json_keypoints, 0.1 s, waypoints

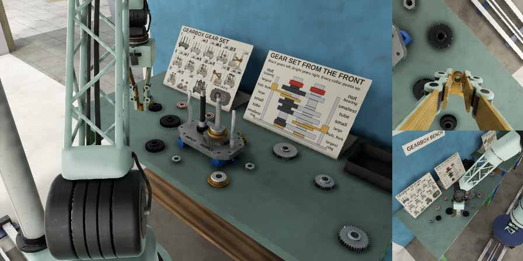R 549 563 146, 0 2 -100, -61 79 1, 21. Camera -160 -394 798, 61 57 -55, 69 -73 0
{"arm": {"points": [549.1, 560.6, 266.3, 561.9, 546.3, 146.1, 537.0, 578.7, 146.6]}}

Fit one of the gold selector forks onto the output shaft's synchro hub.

{"arm": {"points": [562.6, 517.4, 296.3, 573.3, 506.7, 176.3, 552.1, 529.1, 176.4]}}
